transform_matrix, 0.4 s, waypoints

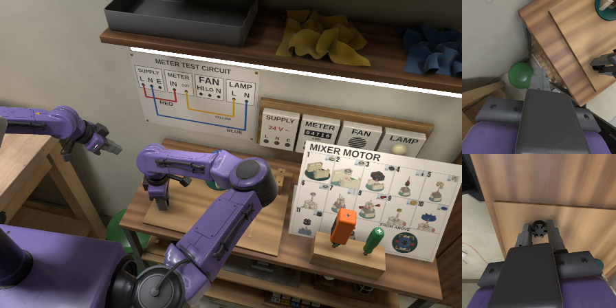R 449 -95 27, 0 0 -100, 99 15 0, 33. L 560 84 127, 36 -40 -84, -75 -66 0, 0. Base. Camera -128 -403 947, 66 10 -74, 16 -99 0
right matrix: -0.148 0.989 0.000 0.449 0.989 0.148 -0.001 -0.095 -0.001 -0.001 -1.000 0.027; gripper: 0.033
left matrix: 0.556 -0.751 0.355 0.560 -0.635 -0.660 -0.402 0.084 0.536 -0.002 -0.844 0.127; gripper: 0.000
base: 0.000 0.000 0.000

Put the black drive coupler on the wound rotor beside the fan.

right matrix: -0.156 0.988 -0.001 0.449 0.988 0.156 -0.001 -0.096 -0.001 -0.001 -1.000 0.035; gripper: 0.000
left matrix: 0.556 -0.751 0.355 0.560 -0.635 -0.660 -0.402 0.083 0.536 -0.002 -0.844 0.127
